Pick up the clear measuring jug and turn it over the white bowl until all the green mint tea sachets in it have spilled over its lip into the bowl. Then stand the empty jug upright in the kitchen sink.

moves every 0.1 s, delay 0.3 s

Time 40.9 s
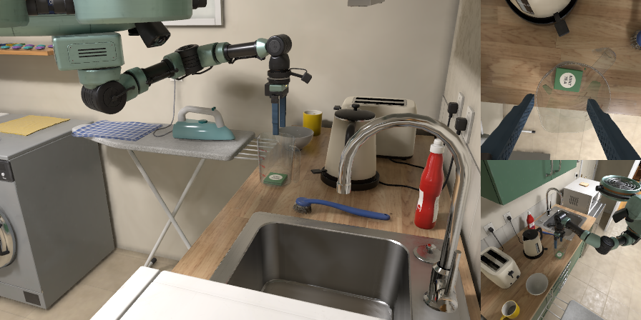C522 R529593539504600501471502404059e460542572

R501498473501483491500
R501500476502484491500
R502501478502484491500
R502502481502483491500
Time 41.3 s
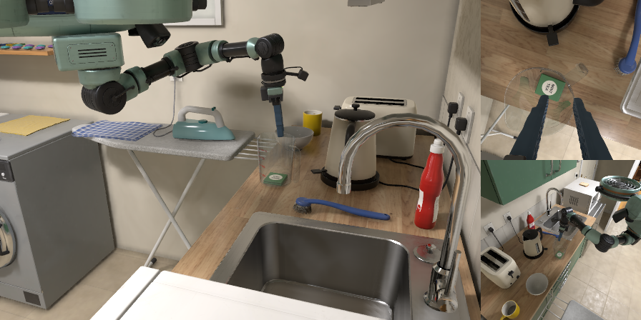C522 R529592526516598506495507400034e461539570

R503504484502483491500
R504506487501484491500
R505507490501484491500
R506509493502484491500
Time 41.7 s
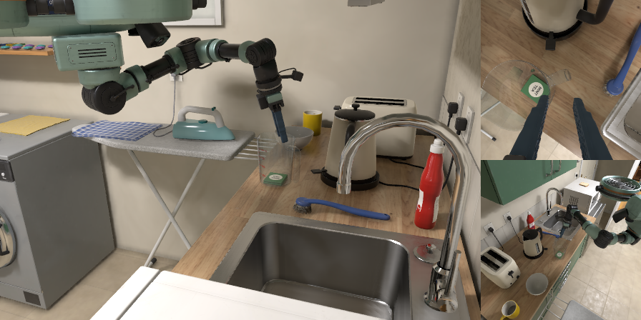C522 R530593517527595515521509403034e464536565

R506512497502483491500
R508517500502484491500
R512524503502485491500
R515532508501490494500
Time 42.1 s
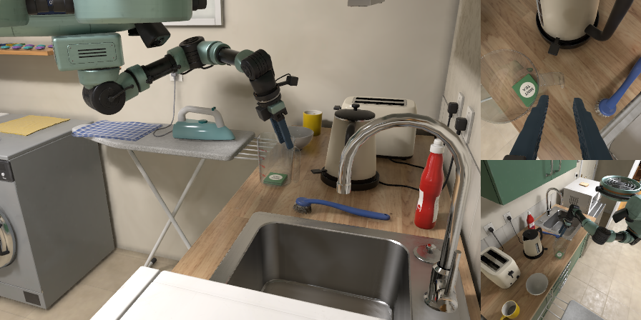C522 R533597514535590525546507411034e467536560

R517538511
R515534512
R511526510
R508518507
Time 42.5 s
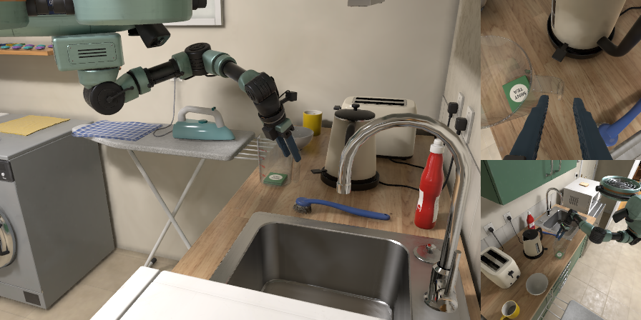C522 R539610517538587532559504419034e471543557

R505512504
R503506503
R501502501
hold
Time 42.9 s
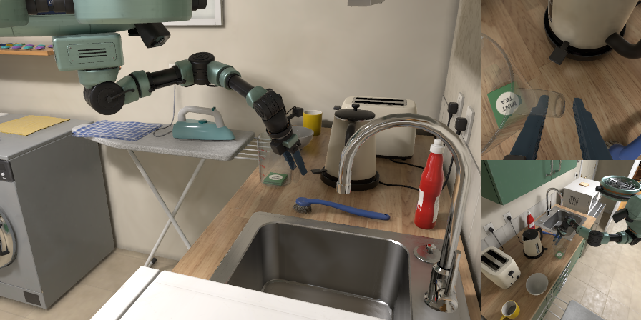C522 R543619520538587532559504419034e472548557

hold
R500500500500500500466
hold
hold
hold
